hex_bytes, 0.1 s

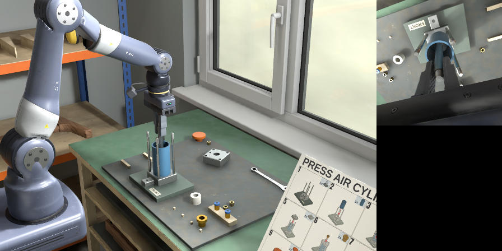R -98 624 1383, 0 100 0, -56 0 83, 15. Base. Camera 826, -1 40 92, 100 2 0

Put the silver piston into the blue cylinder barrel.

7F77FF805800800800817800800800
